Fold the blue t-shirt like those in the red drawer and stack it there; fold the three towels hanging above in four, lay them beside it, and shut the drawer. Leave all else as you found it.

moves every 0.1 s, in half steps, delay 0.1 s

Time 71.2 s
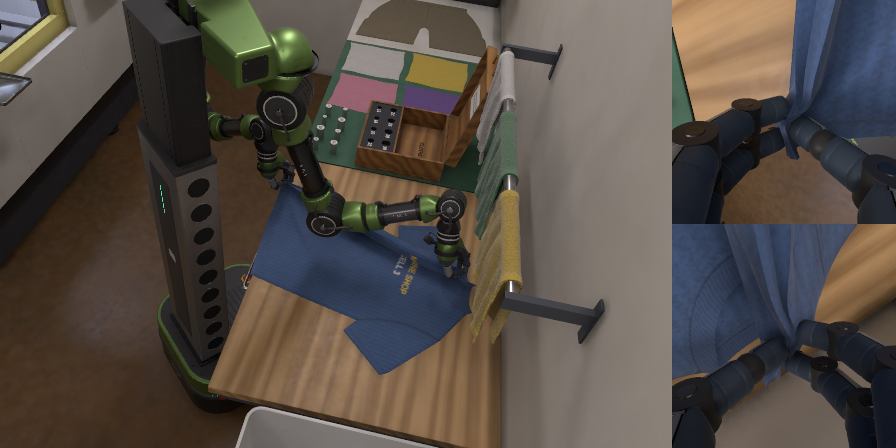C545 R616806515548587511552462577001t500493645i512515645m488507648e519779537 L488806601543582538458556429000t500511645i512495647m488495647e410783642

R474484471521512488500 L513488529530512480500
R471486472521512488500 L516486529530514480500
R472482470521514485500 L518486530530514480500
R470482470522514484500 L519484531527514480500
R468480466522514484500 L521482533527514480500t500475486
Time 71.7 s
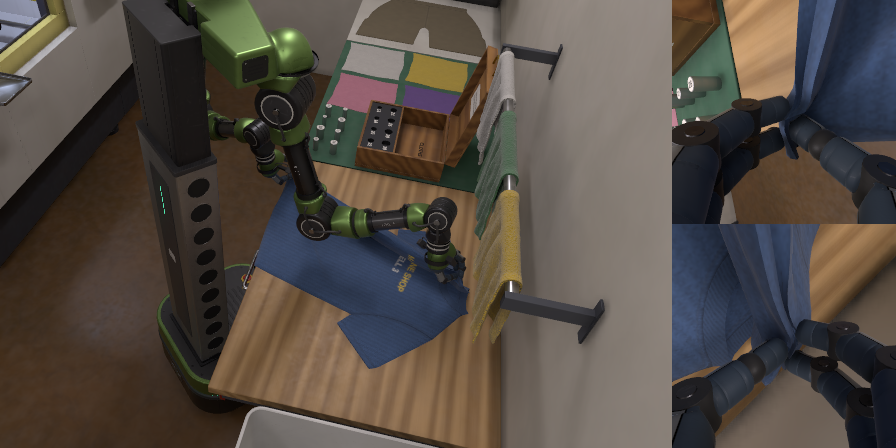C545 R611803510557580518554446565001t500494645i512516645m488507648e513781535 L493803608557566549461575446000t500510645i512495647m488495647e408783645

R464478464523516482500 L525480533527516480500
R461474462523516482500 L530476534527516480500
R461472459524516480500 L534474535526518482500
R457470457524516480500 L538472533524518480500
R457468454525516479500 L544468532523518482500
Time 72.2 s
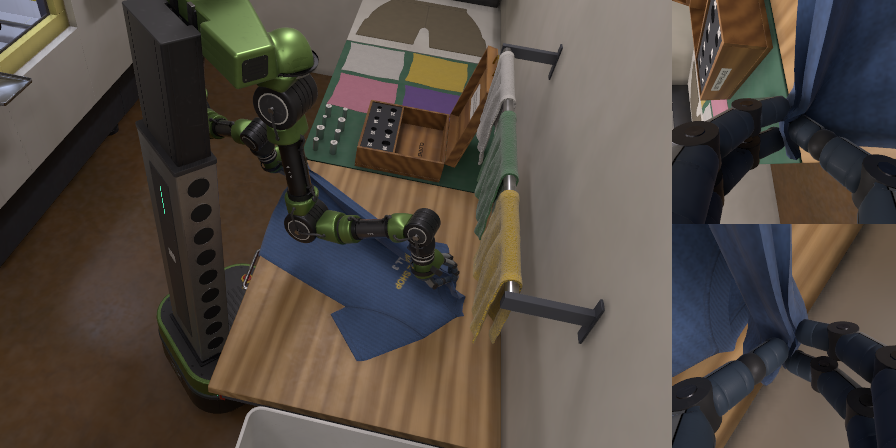C545 R605799503568570523553432551000t500494644i512516645m488507648e505783534 L498799614570549552466587463000t500510645i512495647m488495647e406782648

R454464451525516479500 L546464529520518483500
R452462450525514476500 L549462528520518483500
R452458450525514476500 L551460525517518483500
R451458449523512475500 L555458523517518483500
R451456449523512475500 L559456518515518483500
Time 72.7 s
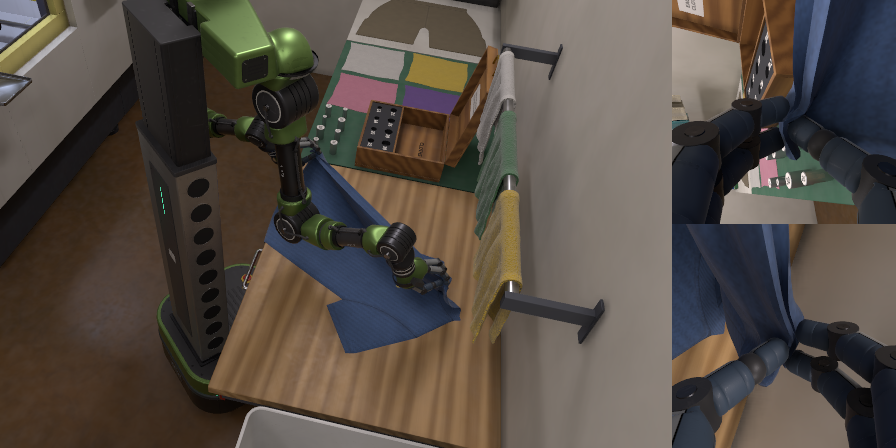C545 R596792493581553526545416531000t500494644i512516645m488507648e499784533 L509792620581532548474595481000t500510645i512495647m488495647e403781648

R451454449522512474500 L561454515513518485500
R453456453520510475500 L559456511511516488500
R457460457518508476500 L554458507509514491500
R464466464514506481500m500476487 L546464504506512492500
R473472473509504484500 L536472502505510494500
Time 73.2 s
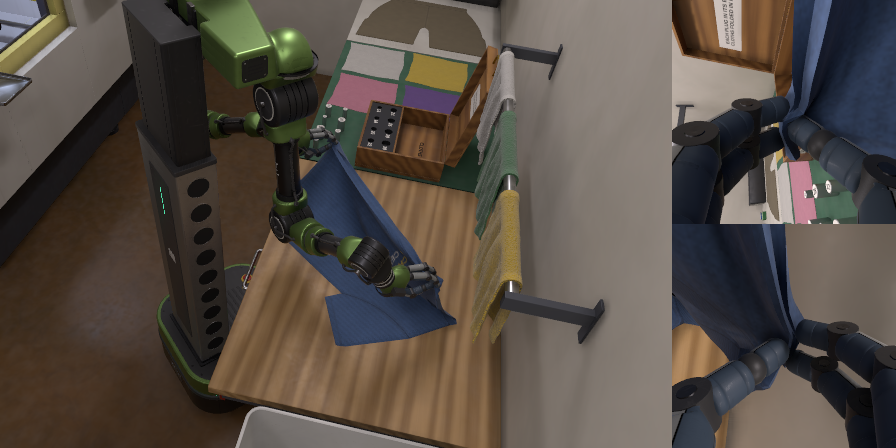C545 R586781482591532526529405513000t500494644i512515645m488508649e495784533 L523782623590519539482598493000t500510645i512495647m488495647e405782642

R482482484505502489500 L522482501
R490490493504502495500
hold
hold
hold
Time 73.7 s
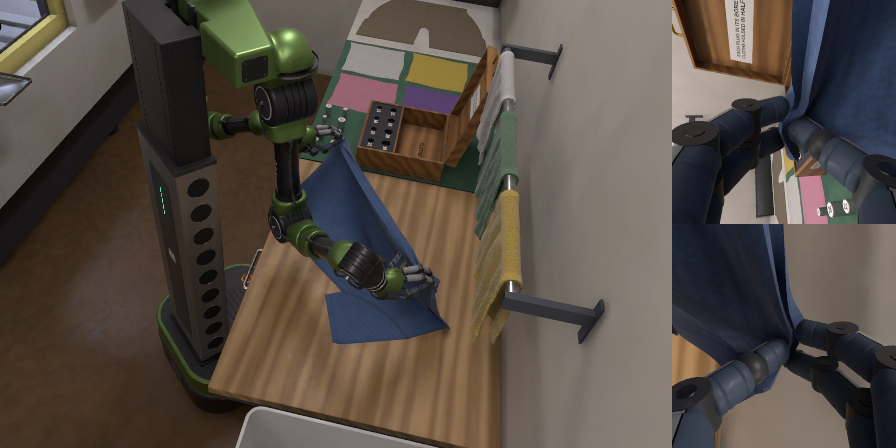C545 R583779479593526526524403509000t500495644i512515645m488508649e494784532 L527779623592517537484599495000t500510645i512495647m488495647e407783640

hold
hold
hold
L496500502
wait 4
R499498502 L498498503
R500498503
R502498507 L498498506 B499500498
R506498509500498500500 L497500508 B498500497
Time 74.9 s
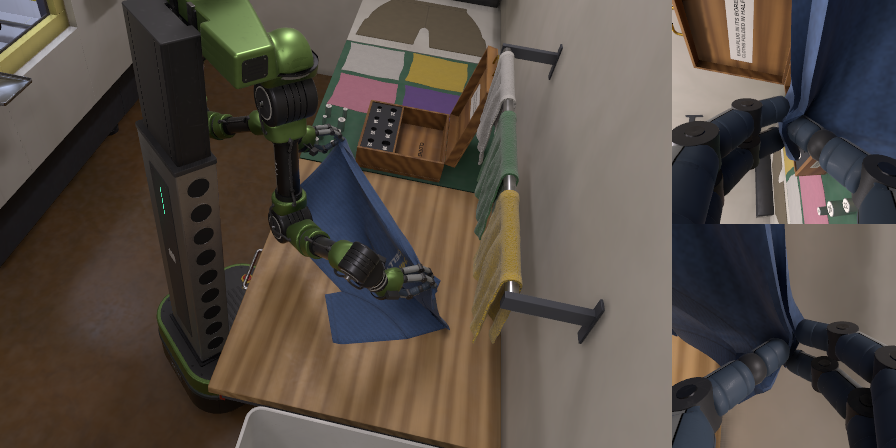C545 R584779479593526526524403509000t500494644i512515645m488508649e494784532 L527779623592517537484599495000t500510645i512495647m488495647e407783640

R506498512 L497500510500498500500 B498500496
R508498516 L497498510 B498500495
R512498521500496500500 L498498513500496500500 B497500494
R516498526 L499498519 B497499493
R519498528498496499500 L498498520500496500500 B496499491
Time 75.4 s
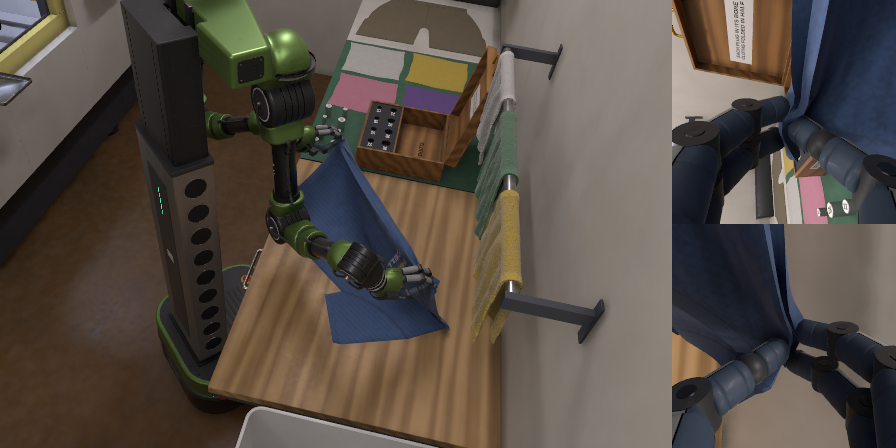C545 R583779479593526525525403509000t500494644i512515645m488508649e493784531 L527779622592517536484599495000t500510645i512495647m488495647e407783640

R523498530501496498500 L498500523500494500500 B496499490
R525498534501494498500 L497500525500494500500 B495500489
R526496540500494500500 L495500528500494500500 B495500489
R531498544500492500500 L496498531500494500500 B494499488
R532498547500492500500 L495498533501492498500 B494499486
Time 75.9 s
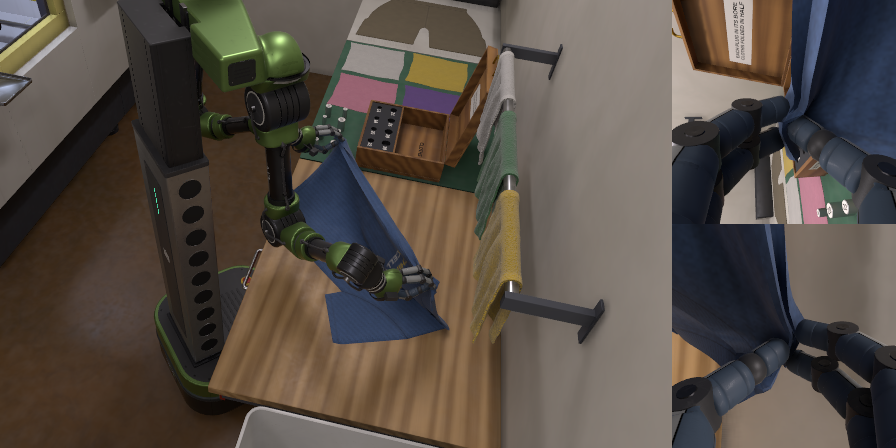C545 R583779478593526525524403509000t500494644i512515645m488508649e489784529 L527779622592517536483598495000t500510645i512495647m488495647e406783639

R535498549500492500500 L497498534501492498500 B493499485
R536498553500492500500 L497500536500492500500 B493499485
R539496559500492500500 L497500540500492500500 B493499484
R541498561501492498500 L496498542500490500500 B493499482
R544498564501490498500 L498498545500490500500 B492499482
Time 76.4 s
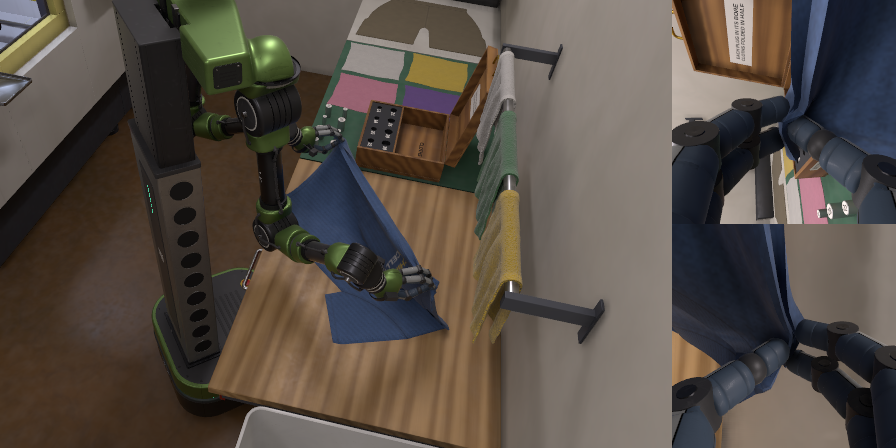C545 R583779478593526525525403509000t500494644i512515645m488508649e485784525 L527779622592517535484599495000t500510645i512495647m488495647e405783637

R547498565500490500500 L497498546500490500500 B491499481
R548498567500490500500 L495498547500490500500 B491499480
R549498570500490500500 L495498549501488498500 B491499480
R550498574500488500500 L496500549501488498500 B491499480
R552498576500488500500 L497500552500488500500 B490499479
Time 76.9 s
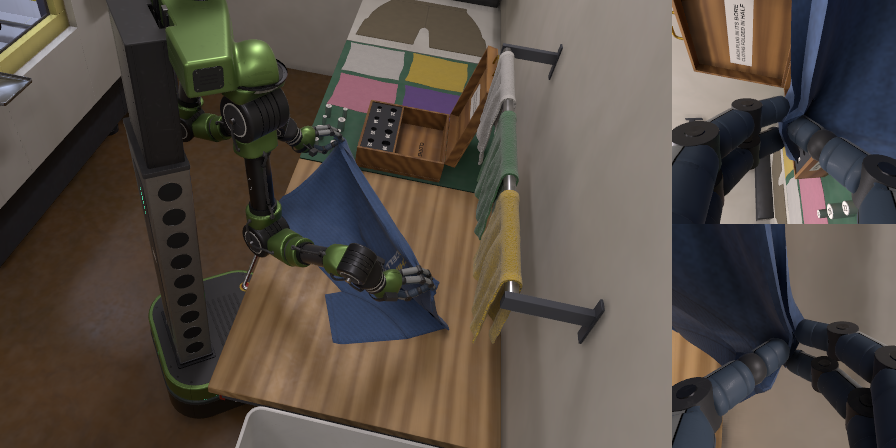C545 R583779478593526525525403509000t500494644i512515645m488508649e479784519 L527779622592517536484599495000t500510645i512495647m488495647e404782635

R553496577501488498500 L497500554500488500500 B490499477
R555498579501488498500 L496498555500488500500 B490499477
R556498580500488500500 L494498556500488500500 B490499477
R558498581500488500500 L494498558500488500500 B490499477
R558498584500486500500 L495500558500486500500 B489499476
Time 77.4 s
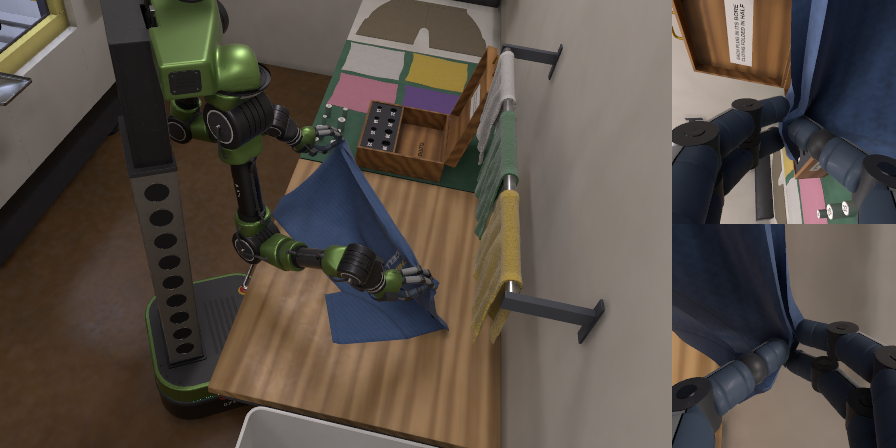C545 R583779478593526525524403509000t500494644i512515645m488508649e473784513 L527779622592517535484599495000t500510645i512495647m488495647e403782632

R559498585500486500500 L496500558500486500500 B489499476
R560496585501486498500 L497498558501486498500 B489499476
R558498588501486498500 L496498560501486498500 B489499475
R559498588500486500500 L496498562500486500500 B489499475
R561496589500486500500 L496498561500486500500 B489499475
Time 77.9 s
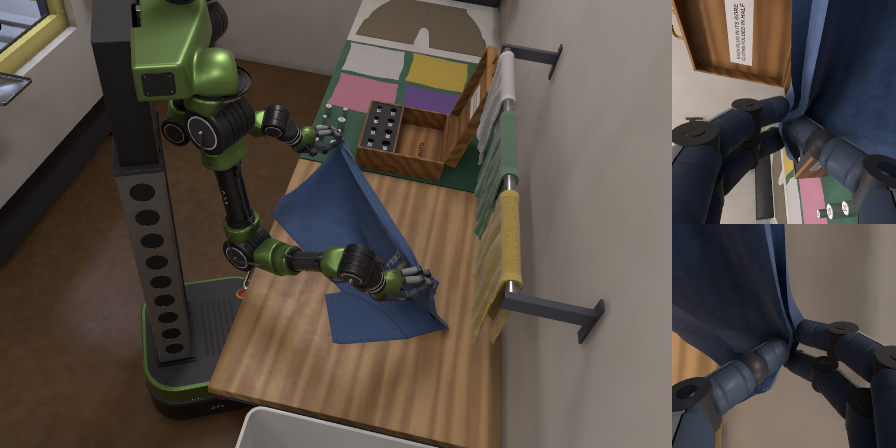C545 R583779478593526525524403509000t500494644i512515645m488508649e468783506 L527779622592517536484599495000t500510645i512495647m488495647e402782629

R562496588500488500500 L495498561500486500500 B489499475
R562498588500488500500 L494498560500486500500 B489498475
R561498587500486500500 L495498560500486500500 B489498476
R561498587500486500500 L497498560500486500500 B489499476
R560496588500486500500 L496500560500486500500 B489499475
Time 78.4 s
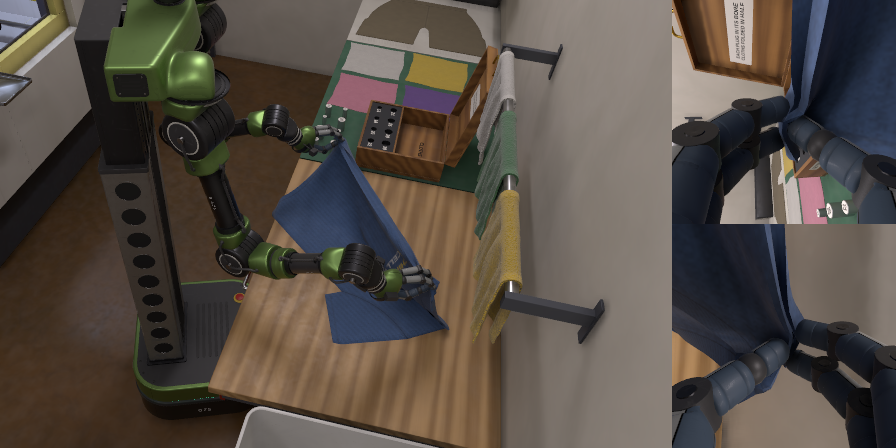C545 R583779478593526525524403509000t500494644i512515645m488508649e464782499 L527779622592517536484599495000t500510645i512495647m488495647e401782625

R559498588500488500500 L495500560500486500500 B489499475
R559496587500488498500 L496500560500488500500 B489499476
R559498583500488498500 L495498558502488498500 B490499477
R556498584500486500500 L496498558502488498500 B490499477
R556498581500486500500 L496500556500486500500 B490499477
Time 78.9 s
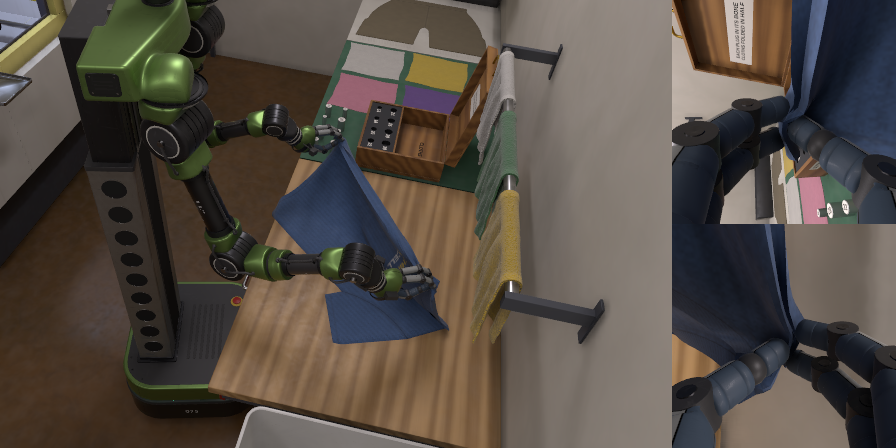C545 R583779478593526525524403509000t500495644i512515645m488508649e461780495 L527779622592517536484599495000t500510645i512495647m488495647e399781621

R555496580500488500500 L497500556500488500500 B490499477
R553496578500488500500 L496498554500488500500 B490499478
R552498575500488500500 L497498552500488500500 B490499479
R551498574500488500500 L496498552500488500500 B491499480
R550498572500490500500 L496498550500488500500 B491499480
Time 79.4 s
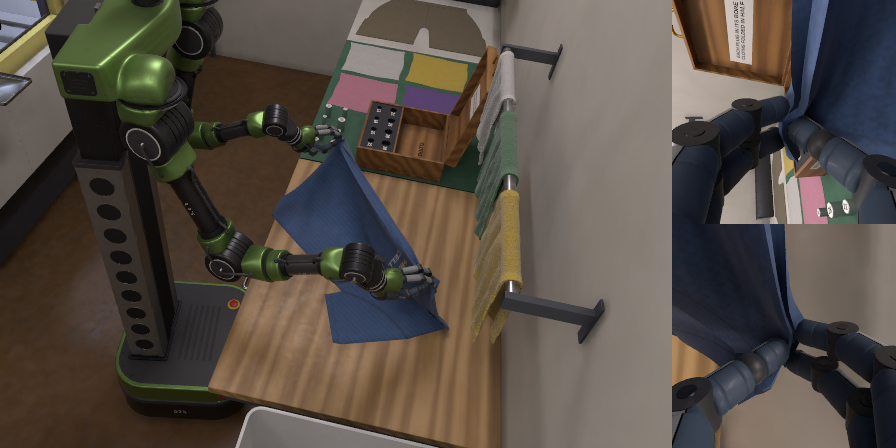C545 R583779479593526526524403510000t500495644i512515645m488508649e458777491 L527779623592517536484599495000t500510645i512495647m488495647e398781618

R550498569500490500500 L497500548500490500500 B491499481
R547498566500490500500 L498500546500490500500 B492499482
R543496564500490500500 L496498544500490500500 B493499482
R542498561500492500500 L497498542500490500500 B493499483
R541498557500492500500 L497498538500490500500 B493499484
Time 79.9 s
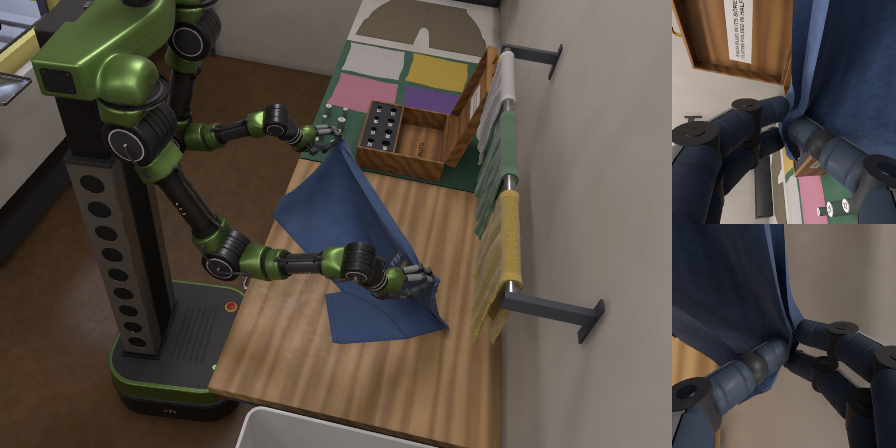C545 R584779479593526526524403510000t500495644i512515645m488508649e457773489 L527779623592517536483598495000t500510645i512495647m488495647e398782615

R535498553500492500500 L497498536500492498500 B493499485
R533496551500492500500 L496498535500492498500 B493499486
R532498547500492500500 L496498535500492500500 B494499487
R530496545500494498500 L496500533500492500500 B495499488
R528498541500494500500 L498500529 B495500489
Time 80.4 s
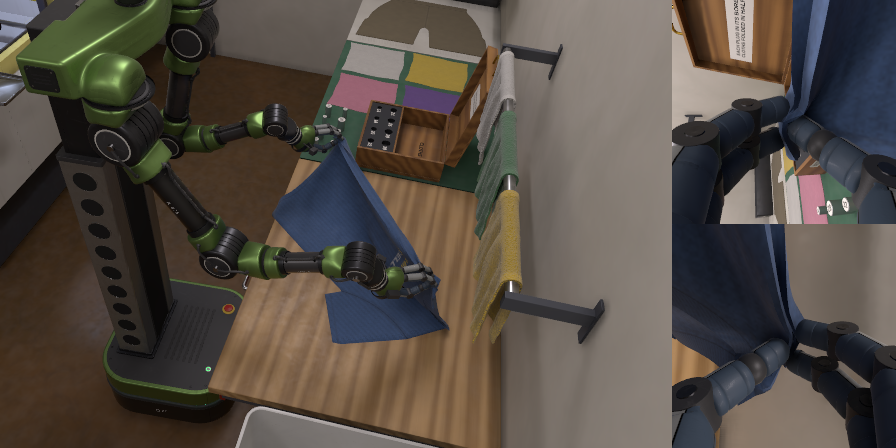C545 R584779480593526526524403510000t500495644i512515645m488508649e456770488 L526779623591517537484599494000t500510645i512495647m488495647e398782612

R526498537500494500500 L499500524502494500500 B495500490
R522496535 L497498523 B496500491
R517498530500496500500 L497498521500494500500 B497499492
R516498526500496500500 L497498519 B497499493
R516498520 L498498514500496500500 B497500494
